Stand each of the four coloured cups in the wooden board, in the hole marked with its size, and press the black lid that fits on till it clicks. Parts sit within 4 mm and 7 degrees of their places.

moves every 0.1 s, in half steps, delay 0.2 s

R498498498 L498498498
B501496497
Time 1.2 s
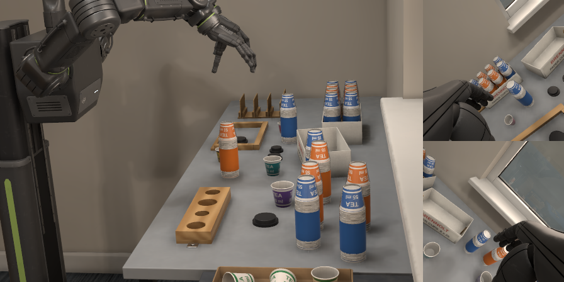C516 R512582697500600500599500487081t513490603i518589604m503590605r489590602l476588586e436535644 L511588808500600500401500513081t513510603i518411604m503410605r489410602l476412586e427535855

B503485490
B506471480
B509458471
B511448464
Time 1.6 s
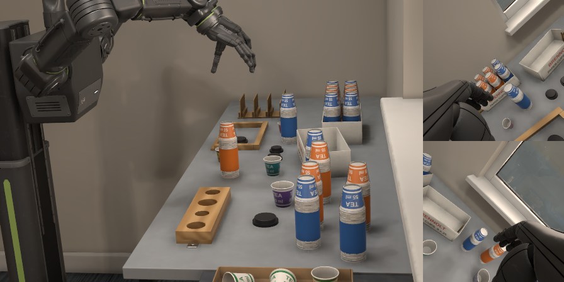C516 R511581692500600499599500485081t513490603i518589604m503590605r489590602l476588586e435535641 L513589803500600499401500515081t513510603i518411604m503410605r489410602l476412586e428535851

B511443461
L496498501 B511442460
B511445462
B510452467
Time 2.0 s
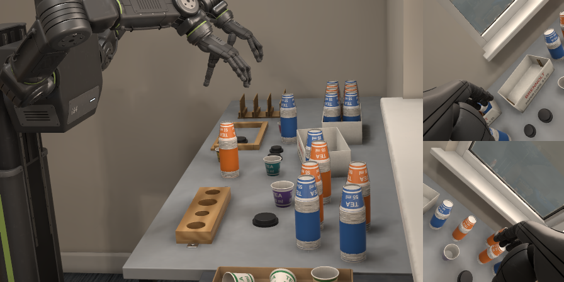C516 R506582652500600500597501474081t513490603i518589604m503590605r489590602l476588586e425536614 L520588762500600500403500526081t513510603i518411604m503410605r489410602l476412586e440535824

B507463474
B505476483
B502490492
hold
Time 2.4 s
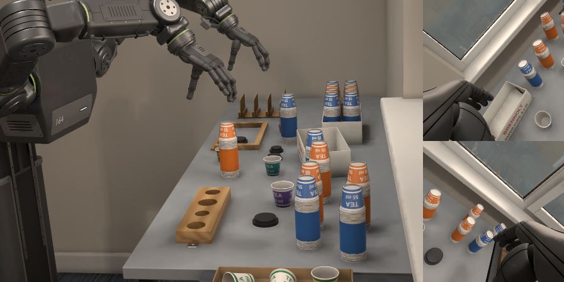C516 R497582620500600501594500466081t513490603i518589604m503590605r489590602l476588586e413535589 L521588729500600501406500534081t513510603i518411604m503410605r489410602l476412586e449535796

hold
hold
R497502493
hold
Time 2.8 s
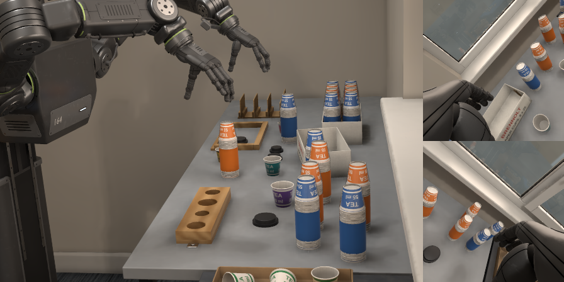C516 R497581621500600500594500465081t513490603i518589604m503590605r489590602l476588586e411535586 L522588729500600500406500535081t513510603i518411604m503410605r489410602l476412586e450535793

hold
hold
hold
hold
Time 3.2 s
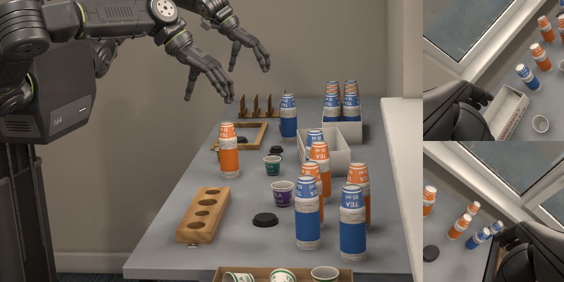C516 R497582620500600500594500465081t513490603i518589604m503590605r489590602l476588586e411535586 L522588728500600500406500535081t513510603i518411604m503410605r489410602l476412586e450535793

Li501500500r500507501l500501501
Lm501500500r500532497l501517506
Li502500500m502500500r501553476l505544499
Lr502546460l506552476
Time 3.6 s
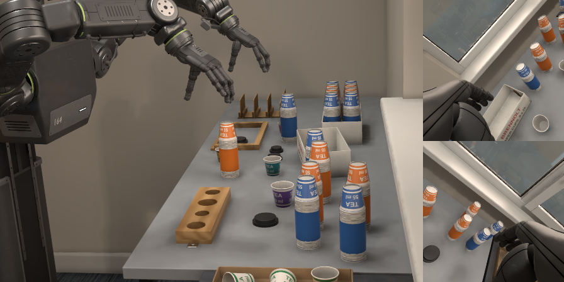C516 R497582620500600500594500465081t513490603i518589604m503590605r489590602l476588586e411535586 L522588728500600500406500535081t513510603i518411604m503410605r489415603l476413586e450535793

Lr501523459l504535460
Lr501504476l501511467
Lr500500493l500499486
Lr500500498l500499496
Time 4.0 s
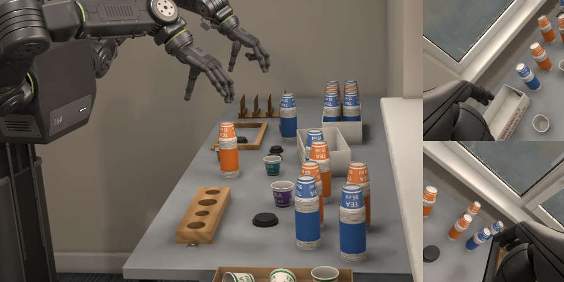C516 R497582620500600500594500465081t513490603i518589604m503590605r489590602l476588586e411535586 L522588728500600500406500535081t513511603i520411604m505410605r491467561l482468559e450535793

R487504494 L493508505t500495501i500508501m500506500r500500498l500500498
R468514489500502500500 L488528513500502500500t500489501i500514501m500511500
R444526476500504500500 L477552524500506500500t500488501m500512500
R421536468 L468576534500508500500t500495500i500504500m500505500
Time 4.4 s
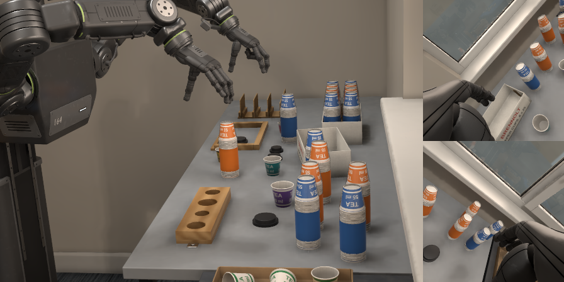C516 R496582620500600500594500465081t513490603i518589604m503590605r489590602l476588586e411535586 L522589729500600500406500535080t513508604i520416605m505414605r491467556l482467551e450535793

R405540459 L460592541500512500500t500495500i500502500m500505500l501500500
R399542455500500500500 L456600547500516500500t500496500i500503500m500502500l501500499
R404536457500498500500 L456604547500518500500t500494500i500504500m500503500r500500498l501500498e468604557
R418530465 L454606543500520500500t500499500i500501500m500501500r500499500l500500499e464570541
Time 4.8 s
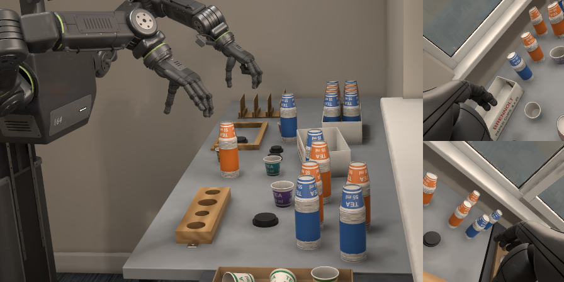C516 R483588614500600500593500463081t513490603i518589604m503590605r489590602l476588586e401539579 L517602735500600500408500540061t513498604i520425605m505423605r491467556l482467550e448544800

R441522475501498502500 L454606543502520499500i500499500m500501500l500500501
R466512485501498502500 L453606546503520501500i500498500r500500501l500500501
L453604550501518502500
L453602552501516502500
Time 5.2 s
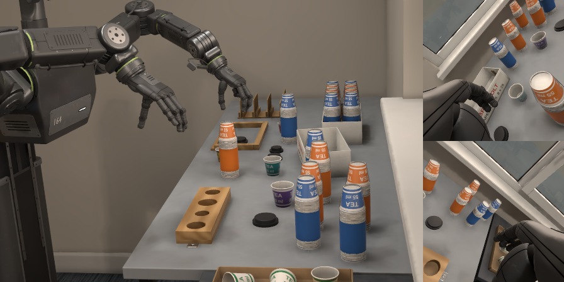C516 R471593609501600500593500464081t513490603i518589604m503590605r489590602l476588586e388545571 L510620742501600500414501550057t513495605i520426605m505425605r491466555l482467550e442557808

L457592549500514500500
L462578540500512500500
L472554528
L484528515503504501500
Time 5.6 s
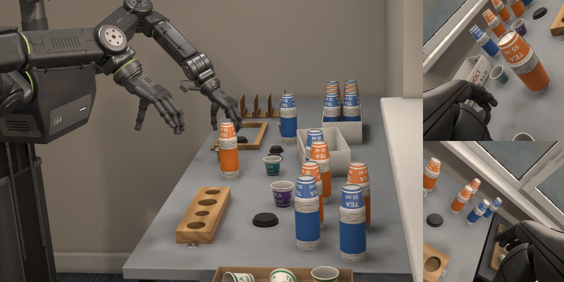C516 R470594608500600500594500465081t513490603i518589604m503590605r489590602l476588586e386546571 L503637750500600499419501558058t513496605i520425605m505425605r492466556l482467550e438554809

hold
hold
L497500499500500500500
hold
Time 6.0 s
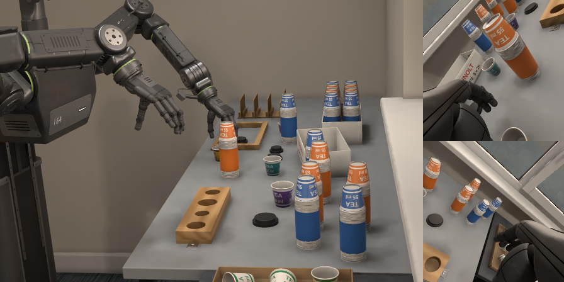C516 R470594608500600500594500465081t513490603i518589604m503590605r489590602l476588586e386546571 L500642753500600500420500561058t513496605i520425605m505425605r492466556l482467550e438554809

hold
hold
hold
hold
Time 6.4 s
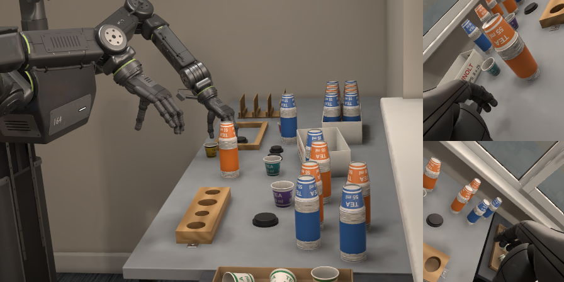C516 R470594608500600500594500465081t513490603i518589604m503590605r489590602l476588586e386546571 L500642753500600500420500561058t513496605i520425605m505425605r492466556l482467550e438555809

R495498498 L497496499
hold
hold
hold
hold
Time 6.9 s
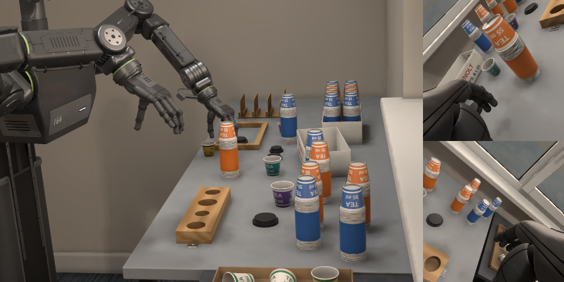C516 R470594608500600500594500465081t513490603i518589604m503590605r489590602l476588586e386546571 L500642753500600500420500561058t513496605i520425605m505425605r492466556l482467550e438554809

L486500520
L473500540
L458500563
L451500574
L453500574
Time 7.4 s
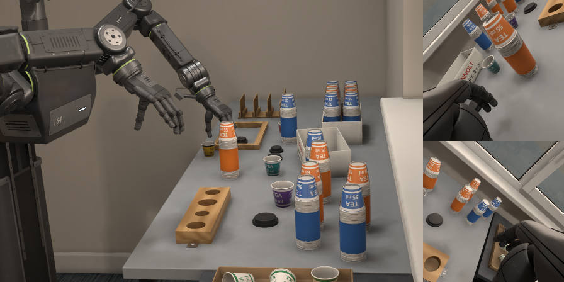C516 R470594608500600500594500465081t513490603i518589604m503590605r489590602l476588586e386546571 L498642757500600500420500561058t513496605i520425605m505425605r492466556l482467550e437551808

L460498563
L474498540
L486498520
hold
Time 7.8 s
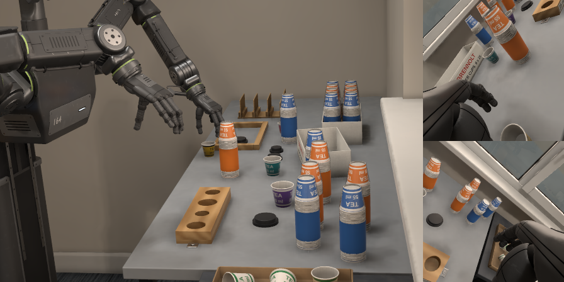C516 R470594608500600500594500465081t513490603i518589604m503590605r489590602l476588586e386546571 L491642769500600500420500560058t513496605i520425605m505425605r492466556l482467550e434540804

hold
hold
L497514499
L497528499
L497540499
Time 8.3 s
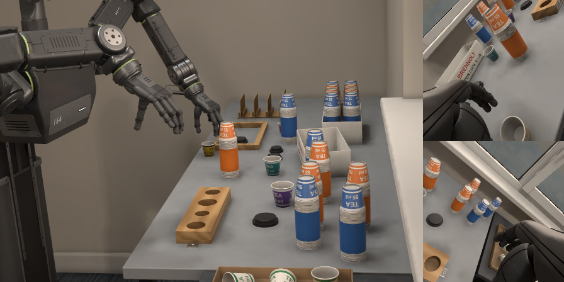C516 R470594608500600500594500465081t513490603i518589604m503590605r489590602l476588586e386546571 L490642770500600500420500561058t513496605i520425605m505425605r492466556l482467550e435537802

L497544499
L497540499
L497534499t500497500i500502500m500503500
L499524498t500492500i500508500m500508500
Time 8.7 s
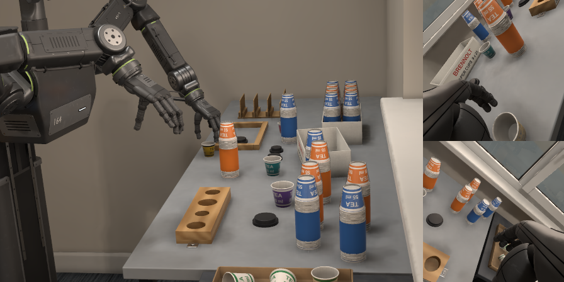C516 R470594608500600500594500465081t513490603i518589604m503590605r489590602l476588586e386546571 L490648770500600500420500560058t513496605i520425605m505425605r492466556l482467550e433545807

L499514498t500499500i500501500m500503500
Lt500495500i500502500m500502500r500500499l500500499
L497502499t500499500i500502500m500502500r500499500l501500500
Lt500496500i500504500m500505500r500499500
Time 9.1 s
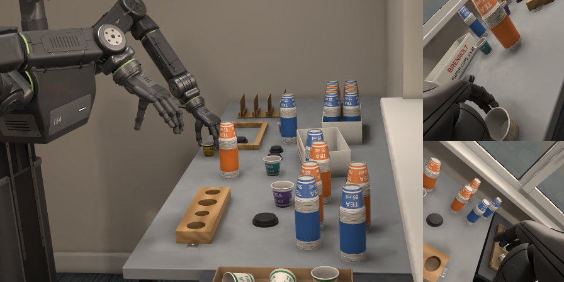C516 R470594608500600500594500465081t513490603i518589604m503590605r489590602l476588586e386546571 L490653770500600500420500561048t513491605i520430605m505431605r492466556l482467550e432553810

Lt500496500i500505500m500505500r500500501l500500501
Lt500496500i500505500m500505500
Lt499500500i500501500m500501500
Lt500495499i500503499m500503499r500500498l500500499
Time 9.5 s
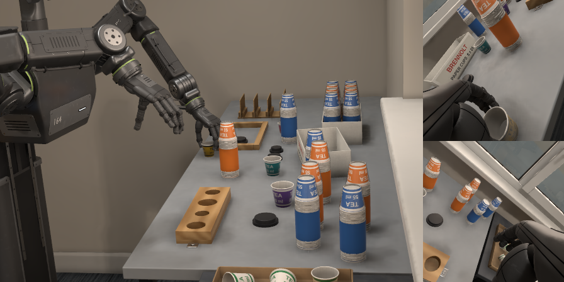C516 R470594608500600500594500465081t513490603i518589604m503590605r489590602l476588586e386546571 L490654770500600500420500561042t513488605i520433605m505434605r492466556l482467550e431554811

Lt500499500i500502500m500501500r500500499l501500500
L498498501t500498500i500502500m500502500
L498496501t500497500i500502500m500502500r500500499l500500498
L501482497t500496500m500503500r500500498l500500498
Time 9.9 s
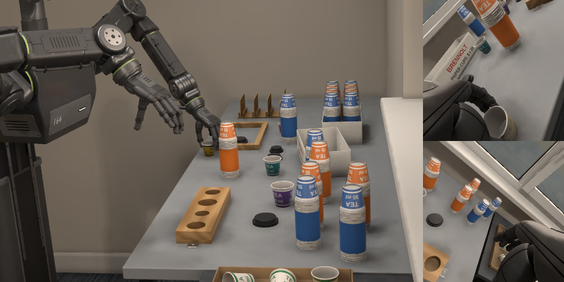C516 R470594608500600500594500465081t513490603i518589604m503590605r489590602l476588586e386546571 L490654770500600500420500561036t513485604i520437605m505437605r492466555l482467550e431554811

L504466494499498498500i500502500l500500498
L519454478i500502500r500500498l500500498
L537448458500496500500r500499498
L557448437500496500500t500498500i500501500r500499499e526512494
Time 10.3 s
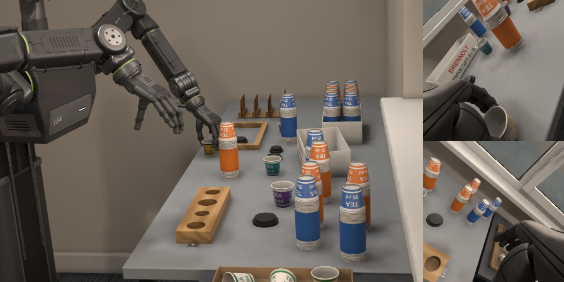C516 R470594608500600500594500465081t513490603i518589604m503590605r489590602l476588586e386546571 L490651770500600500420500560034t513484605i520438605m505438606r492466553l482467548e431551810

L571452422l500500501e530544506
L580456412t500499500r500500501
L582460407
L583468402r500500502
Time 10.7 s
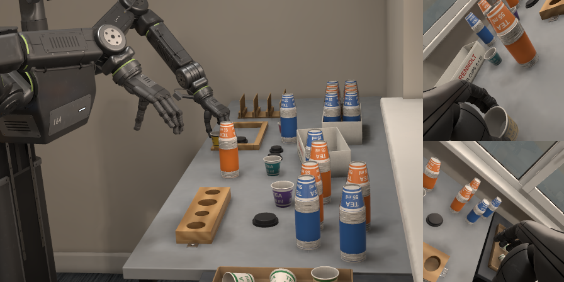C516 R470594608500600500594500465081t513490603i518589604m503590605r489590602l476588586e386546571 L499643761500600500419500559034t513485605i520438605m505438606r492466552l482467547e435551809

L580474401m500501500l501500501
L576482396
L570486392
L558490382499498498500t500499500
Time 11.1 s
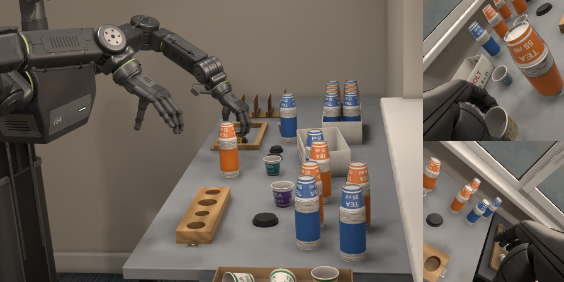C516 R470594608500600500594500465081t513490603i518589604m503590605r489590602l476588586e386546571 L513637744500600500419500559034t513485605i520438605m505438606r492466554l482467548e444573810

L544490374499496498500
L522490367499492498500e580576397
L503490366501488497500e576536407
L474492371501484497500e568506420
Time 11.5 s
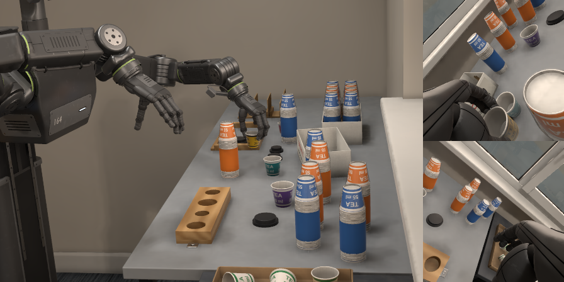C516 R470594608500600500594500465081t513490603i518589604m503590605r489590602l476588586e386546571 L524636726499600499418500558034t513485605i520438605m505438606r492466554l482467549e457602796

L453496377499480498500e561492430
L433502386499478498500e553486437
L420508396499478498500e550480436
L409512402500478500500e560442434
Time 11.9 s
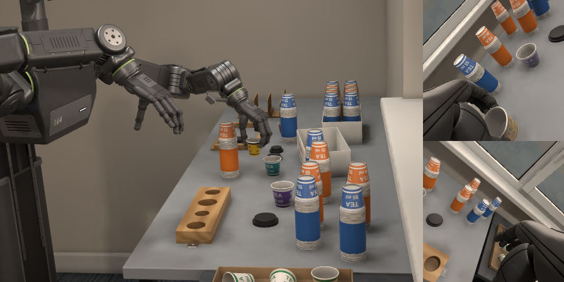C516 R470594608500600500594500465081t513490603i518589604m503590605r489590602l476588586e386546571 L522635703500600500413500550034t513485605i520438605m505438606r492466554l482467549e469605782

L402514407498478501500e570404424
L403518413498478501500e572374404
L408522417501480502500e565370383
L430522428501482502500e547388375
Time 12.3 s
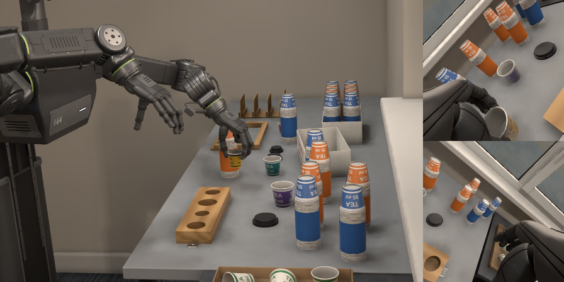C516 R470594608500600500594500465081t513490603i518589604m503590605r489590602l476588586e386546571 L507637685501600500408501539034t513485605i520438605m505438606r492466554l482467549e479598771

L451520439501484502500e529416384
L472512461500488500500e514452424
L487506482
hold
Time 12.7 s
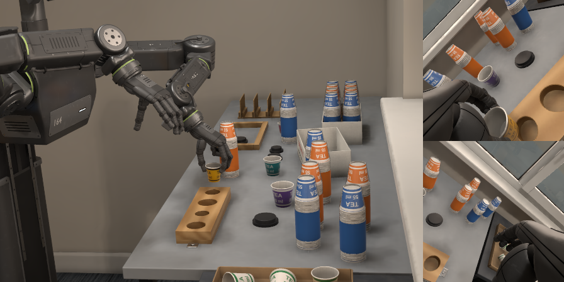C516 R470594607500600500594500465081t513490603i518589604m503590605r489590602l476588586e386547571 L494640672500600500404500528034t513485605i520438605m505438606r492466554l482467549e488579751

L498500501
hold
hold
L502510499e499492492
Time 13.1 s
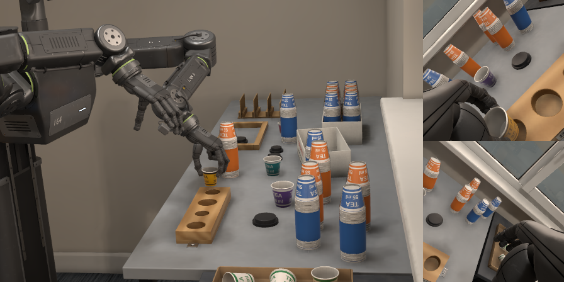C516 R470594608500600500594500465081t513490603i518589604m503590605r489590602l476588586e386546571 L493641669500600500403501525034t513485605i520438605m505438606r492466554l482467549e489576746

L504522499501500502500e501486487
L504532500e501484480
L503534501e500484478
Re501496502 L501532502e500486478
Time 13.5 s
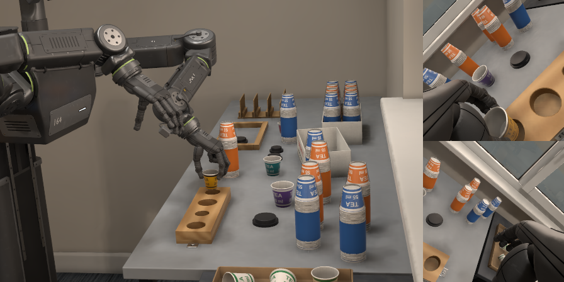C516 R470594608500600500594500465081t513490603i518589604m503590605r489590602l476588586e386546571 L493644669500600500403500526034t513485605i520438605m505438606r492466554l482467549e489575745

L499530503e500492477
L499522503e501490485
L499516503t500499500e500490483
L499508503t500499500m500501500e499492487
